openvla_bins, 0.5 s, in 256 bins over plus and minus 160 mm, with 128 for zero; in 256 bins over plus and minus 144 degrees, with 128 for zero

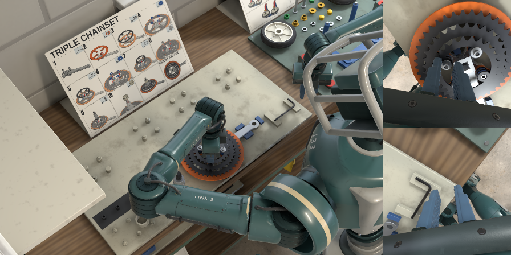R 357 -102 1621, 4 58 81, 100 4 -8, 23. L 54 79 1521, 3 58 81, -3 -81 59, 19. Base. Camera 1347, -4 -58 -81

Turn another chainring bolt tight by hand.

128 128 128 128 128 128 53 128 128 128 126 94 82 43 128 128 128
